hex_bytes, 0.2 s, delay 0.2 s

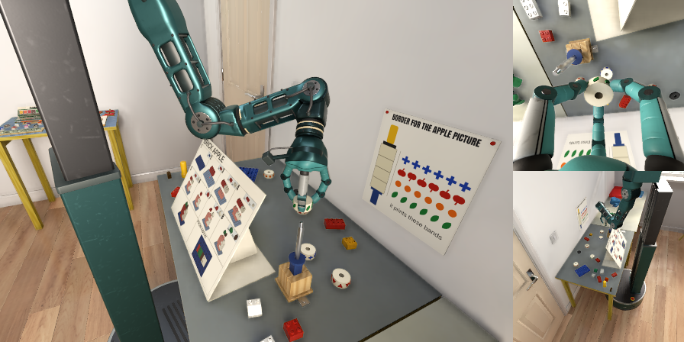R 120 343 508, 3 100 -2, 26 1 97, 41, tips 0 -28 152, 25 15 152, -25 14 152. Base. Camera 1304, 1 47 88, 100 -2 0

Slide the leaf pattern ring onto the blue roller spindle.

7F36B17CB7F0838835D34800800800800800800800800800800800800
